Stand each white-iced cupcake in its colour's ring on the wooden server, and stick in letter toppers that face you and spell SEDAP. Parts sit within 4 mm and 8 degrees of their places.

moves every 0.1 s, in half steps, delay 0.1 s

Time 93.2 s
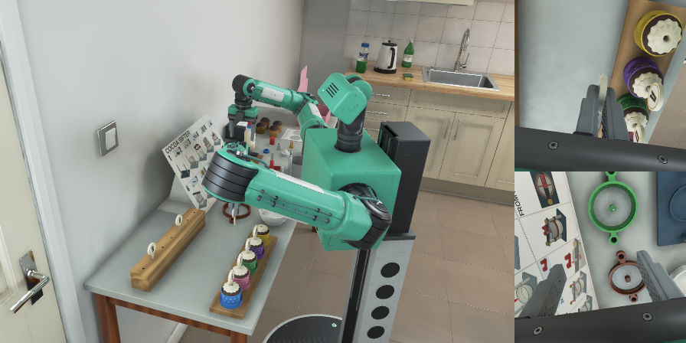C528 R493677654500600500596500472077e559657709 L493698549499600500596501472005e493614461

L559508539
L532502521
L511500506
hold
hold
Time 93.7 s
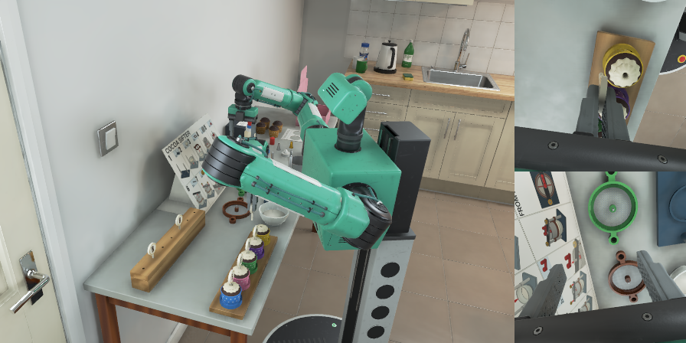C528 R493677655500600499596500472077e559657709 L505699559500600500596500472005e492612472

L502498498
hold
L514498493
L536500487498498502500
L545504483
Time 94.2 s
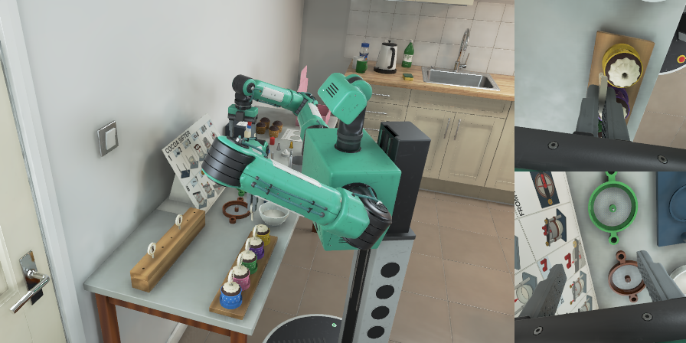C528 R493677655500600499596500472077e559657709 L506700558500600500596500472005e492612472

L540506486498500502500e506488511
L527510489
L513514495
L505520497
L502526498
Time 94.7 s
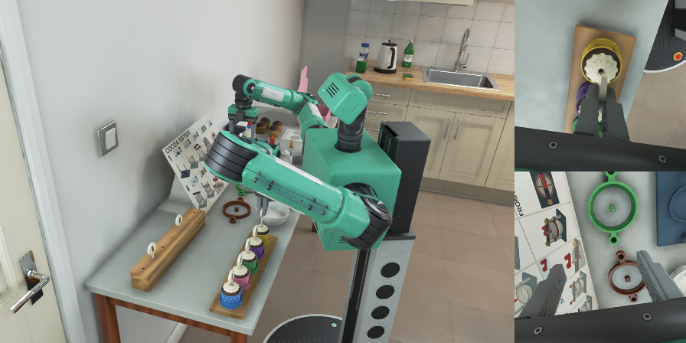C528 R493677655499600499596500472077e559657709 L513702556499600498596501472005e493610474

L502528498
L502526498
L502518498
hold
hold
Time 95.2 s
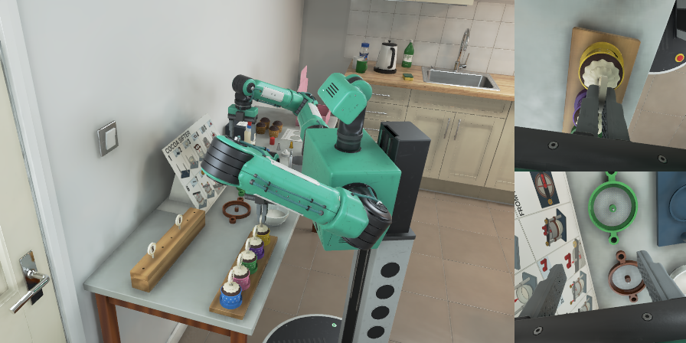C528 R493677654500600499596500472077e559657709 L513709556499600498596500472005e491614476

hold
L502498498500500500525
hold
hold
hold
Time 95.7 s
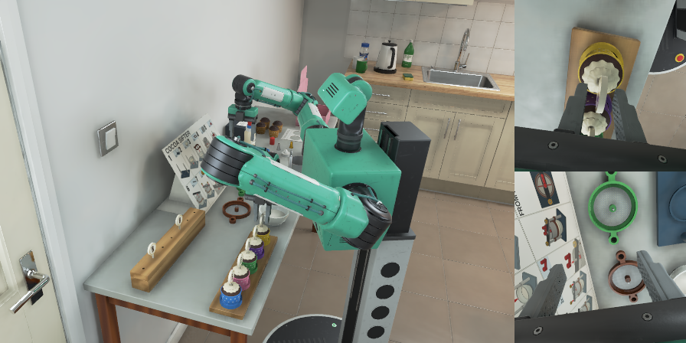C528 R493677654500600499596500472077e559657709 L514709556499600498596500472030e491614476

L502486498
L502462498e512480492
L500440498e519470486
L502430498
L505430489
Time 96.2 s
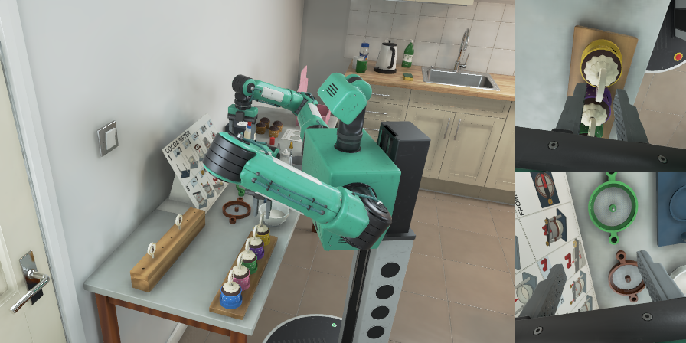C528 R493677654500600499596500472077e559657709 L513702556499600498596500472030e493610474

L504430470
L509432451
L510432435e537476424
L512436427498500500540e541480417
L512438427498500500540e543486415
